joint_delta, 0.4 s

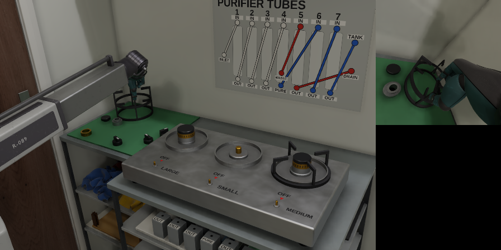R joints -2 96 282 36 -65 -53, 890 143 125, 10 13 -99, 65 74 16, 17, tips 15 21 121, 15 73 123, 6 33 80, -8 30 73, -16 31 63. Torso joints 578. Base. Camera -216 -939 706, 73 53 -44, 56 -82 -7

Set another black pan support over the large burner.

R502509495496502509484t505542480i507456483m500499494r500498494l500499495 B500500500
